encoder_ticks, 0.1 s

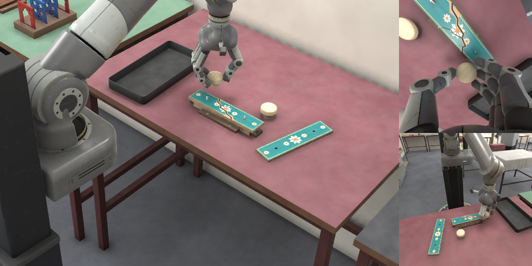R joints 5 53 21 83 -37 57 -129, 686 97 890, -1 0 -100, -73 68 0, 43, tips 0 -32 176, 30 26 178, 0 34 178, -30 26 177. Torso joints 809. Base. Camera -556 -960 1988, 58 52 -63, 69 -73 3
2106,2647,2288,2993,1622,2696,578,43,0,-32,176,30,26,178,0,34,178,-30,26,177,809,0,0,2048

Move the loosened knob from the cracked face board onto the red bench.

2056,2673,2226,2925,1676,2717,820,28,0,-26,174,30,26,178,0,25,177,-30,26,178,809,0,0,2048
